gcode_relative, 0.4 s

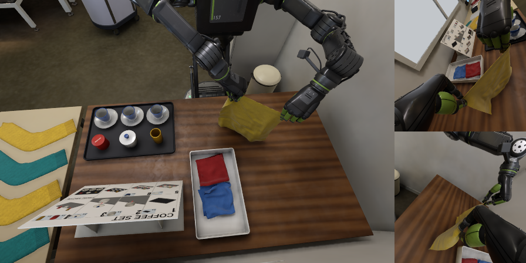R 524 -40 234, 1 0 -100, 20 98 1, 0, tips 6 47 122, 18 46 124, 6 45 63, -10 43 56, -22 41 51. L 640 127 252, 0 1 -100, -57 82 1, 0, tips 18 -42 125, 16 -53 126, 6 -45 63, -10 -43 56, -22 -42 51. Base. Camera 944 -220 802, -44 5 -90, 9 100 1

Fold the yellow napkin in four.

T1 G91 G1 X-29.5 Y20.4 Z-10.9
T2 G91 G1 X-30.3 Y21.5 Z-10.8
